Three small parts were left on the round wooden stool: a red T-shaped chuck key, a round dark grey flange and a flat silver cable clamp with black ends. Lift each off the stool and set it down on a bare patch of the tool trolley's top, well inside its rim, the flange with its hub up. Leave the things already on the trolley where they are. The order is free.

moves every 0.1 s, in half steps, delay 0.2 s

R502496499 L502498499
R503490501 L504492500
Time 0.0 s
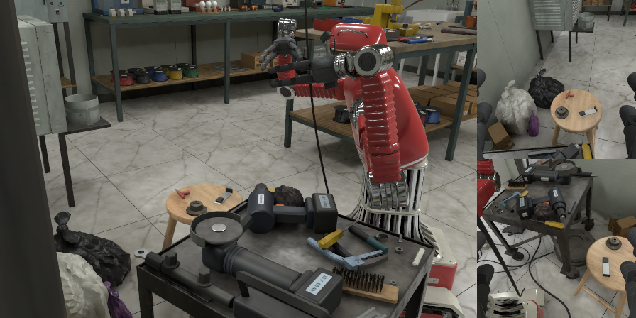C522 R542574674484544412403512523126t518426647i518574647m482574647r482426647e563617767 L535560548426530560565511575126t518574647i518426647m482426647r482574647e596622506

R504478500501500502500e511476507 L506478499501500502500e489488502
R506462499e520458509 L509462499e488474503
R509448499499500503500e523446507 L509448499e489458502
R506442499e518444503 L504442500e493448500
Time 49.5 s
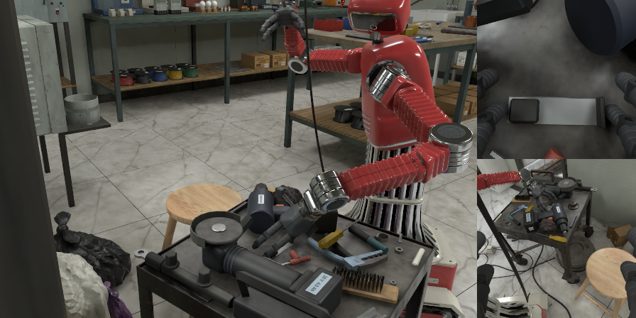C522 R542546674484545412403512523126t518426647i518574647m482574647r482426647e574586768 L527659501455581538565500576107t518562647i518439647m482441647r482559647e629593504

hold
Lm500499500r500500499
L500494500r500499500
L500476500
L502454499
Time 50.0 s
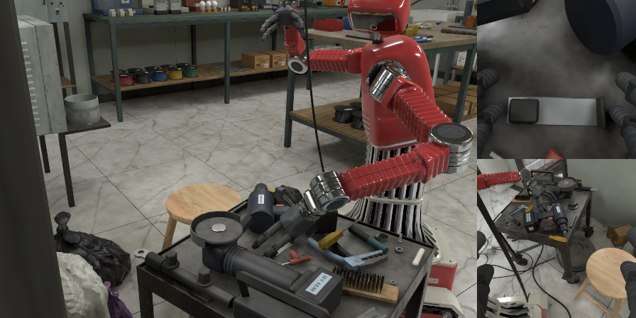C522 R542546674484545412403512523126t518426647i518574647m482574647r482426647e574586768 L527659501455581538565500576107t518562647i518439647m482439647r482563646e629593504

L502426499e506492499
L503406501e509490499
L502392503e506488499
L506388506e506486499
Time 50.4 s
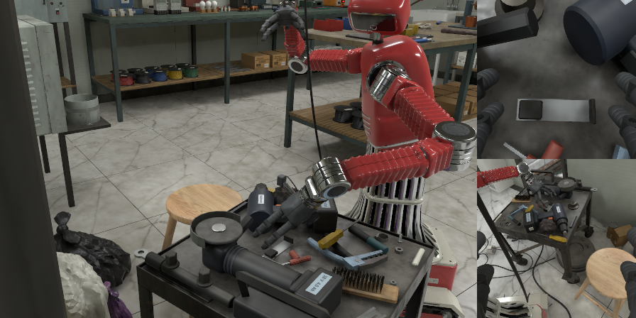C522 R542546674484545412403512523126t518426647i518574647m482574647r482426647e574586768 L527648501455581538565500576107t518562647i518439647m482438647r482562646e631591504

L515396512e509488499
L522402519e513496501
L521426518
L513450513
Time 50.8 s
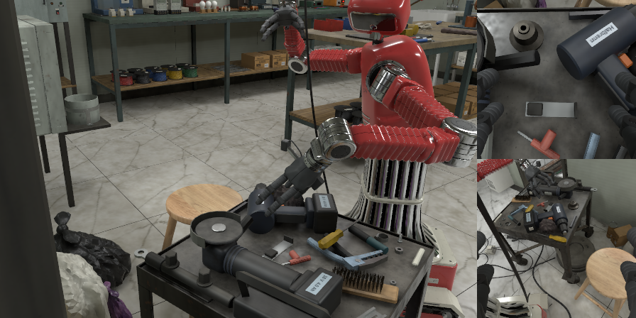C522 R542546674484545412403512523126t518426647i518574647m482574647r482426647e574586768 L529625503455581538565501576107t518562647i518439647m482438647r482562646e633589504

L508472509
hold
hold
hold
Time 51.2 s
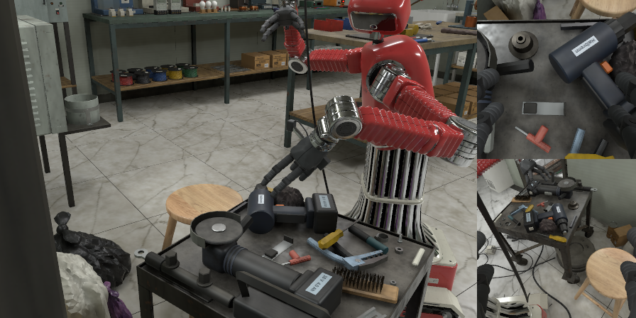C522 R542546674484545412403512523126t518426647i518574647m482574647r482426647e575586768 L531616506455581538565501576107t518562647i518439647m482438647r482562646e635588504

hold
hold
hold
hold
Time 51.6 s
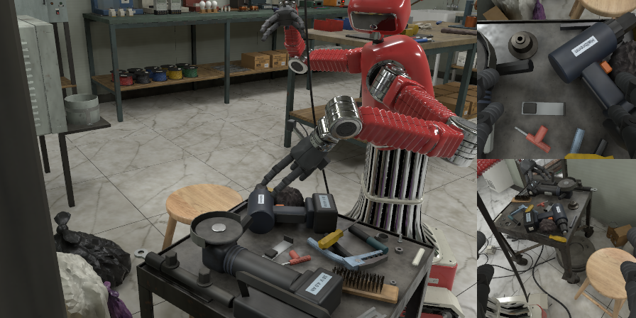C522 R542546674484545412403512523126t518426647i518574647m482574647r482426647e575586768 L531616506455581538565500576107t518562647i518439647m482438647r482562646e635588504

hold
hold
hold
